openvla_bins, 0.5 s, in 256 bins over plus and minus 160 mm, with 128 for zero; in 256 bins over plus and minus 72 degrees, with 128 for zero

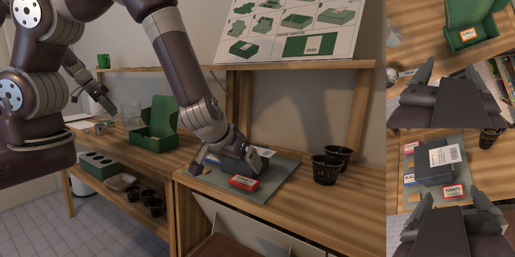R 119 85 571, 48 53 70, 76 16 -64, 94. L -351 -78 969, 55 74 39, 31 25 -92, 80. Base. Camera 1134, -3 -96 -27

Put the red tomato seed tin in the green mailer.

146 165 156 128 127 128 255 128 128 128 128 128 128 218 128 128 128
